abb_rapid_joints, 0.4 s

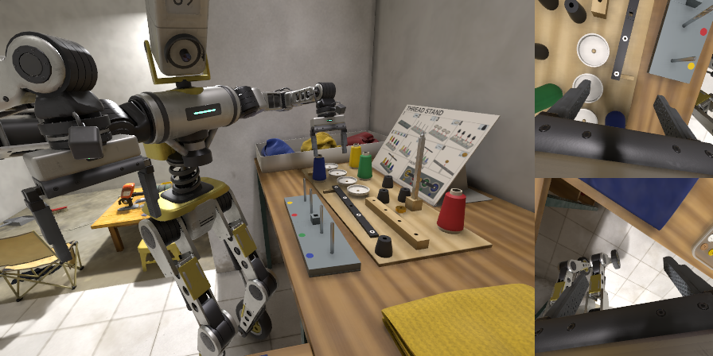R joints 146 84 -128 125 -75 102 -139, 310 -348 1038, 0 0 -100, 0 -100 0, 110. L joints 116 102 -111 130 -86 83 -17, 311 357 960, 18 -19 -96, -72 -70 0, 93. Torso joints 397. Base. Camera 681 -445 1208, -60 72 -35, 79 61 -9
T_ROB_R: MoveAbsJ [146.0,84.3,-127.6,125.4,-75.3,101.9,-139.1], vmax, fine, tool0;
T_ROB_R: g_MoveTo 110.0;
T_ROB_L: MoveAbsJ [116.2,102.2,-110.6,130.1,-86.3,82.6,-16.9], vmax, fine, tool0;
T_ROB_L: g_MoveTo 93.2;
Set_torso [397.2];
Set_base [0.0,0.0,0.0];

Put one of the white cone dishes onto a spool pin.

T_ROB_R: MoveAbsJ [146.0,84.2,-127.7,125.4,-75.3,101.9,-139.1], vmax, fine, tool0;
T_ROB_L: MoveAbsJ [117.2,116.4,-106.0,121.8,-86.3,91.8,-37.4], vmax, fine, tool0;
Set_base [-0.1,0.0,0.0];
